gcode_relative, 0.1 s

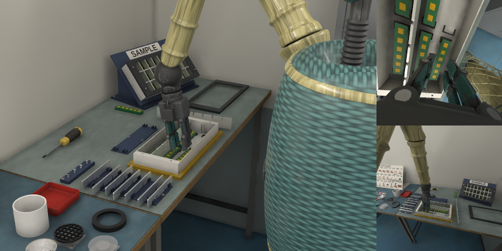R 481 -395 67, -19 4 -98, -96 21 19, 29. Base. Camera 185 1008 790, 17 -89 -42, -98 -20 2

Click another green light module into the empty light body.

G91 G1 X3.3 Y8.1 Z-1.8 A0.2 B1.2 C0.0 S24.1
